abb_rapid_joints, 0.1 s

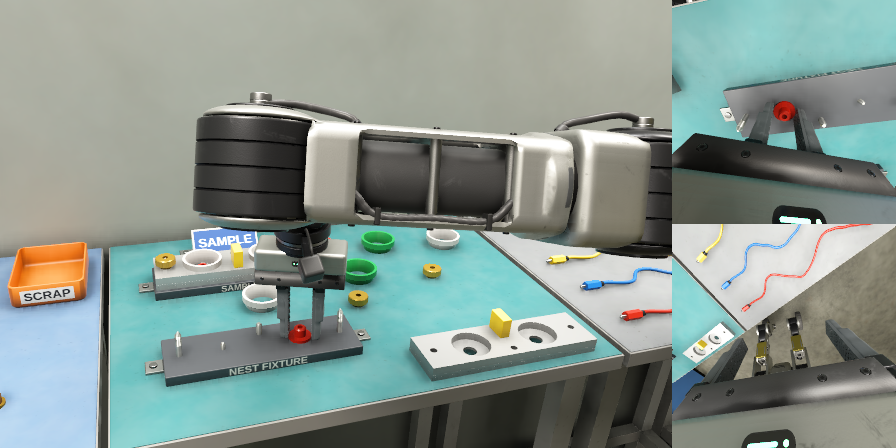R joints 118 34 -92 104 -64 98 -109, 388 -110 279, 0 0 -100, 0 -100 0, 110. L joints 69 106 -90 111 88 -69 5, 259 508 30, 0 0 -100, 0 100 0, 30. Torso joints 427. Base. Camera -422 438 491, 91 4 -41, 6 -100 4
T_ROB_R: MoveAbsJ [118.1,34.1,-92.2,103.6,-64.1,97.5,-109.2], vmax, fine, tool0;
T_ROB_R: g_MoveTo 110.0;
T_ROB_L: MoveAbsJ [69.2,106.3,-90.5,111.3,88.1,-68.7,5.3], vmax, fine, tool0;
T_ROB_L: g_MoveTo 29.8;
Set_torso [426.9];
Set_base [0.0,0.0,0.0];

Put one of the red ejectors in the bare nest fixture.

T_ROB_R: MoveAbsJ [118.1,34.2,-92.2,103.7,-64.1,97.5,-109.2], vmax, fine, tool0;
T_ROB_L: MoveAbsJ [69.6,107.0,-89.1,111.8,88.7,-70.4,5.1], vmax, fine, tool0;
Set_base [-0.1,0.0,0.0];
